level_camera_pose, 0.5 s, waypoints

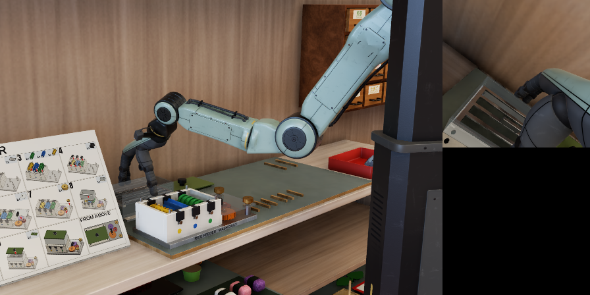R -226 498 1574, 0 100 0, -70 0 72, 115, tips 20 -11 148, 31 122 150, 8 123 150, -14 48 79. Base. Camera 579, 0 24 97, 100 -1 0
R443625644500600500430500572115t500500500i500500500m500500500r500500500 B500500500

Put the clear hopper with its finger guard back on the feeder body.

R443625644500600500430500572099t500509501i500496500m500495500
